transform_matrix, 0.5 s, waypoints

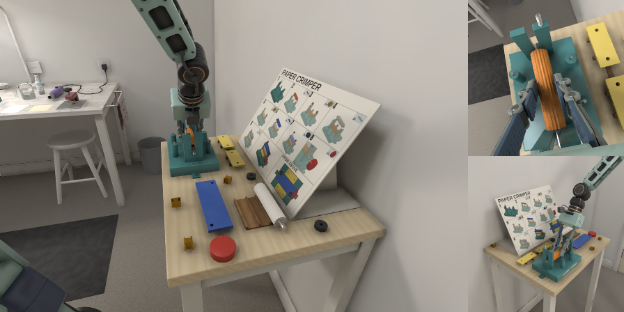R 385 486 82, -15 53 -84, 96 27 0, 30. Base. Camera 519 -203 399, 1 87 -49, 100 1 2
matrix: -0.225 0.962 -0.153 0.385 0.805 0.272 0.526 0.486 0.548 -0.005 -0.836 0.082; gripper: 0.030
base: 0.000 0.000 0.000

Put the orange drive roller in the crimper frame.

matrix: -0.226 0.962 -0.152 0.385 0.805 0.272 0.527 0.486 0.548 -0.004 -0.836 0.081; gripper: 0.041
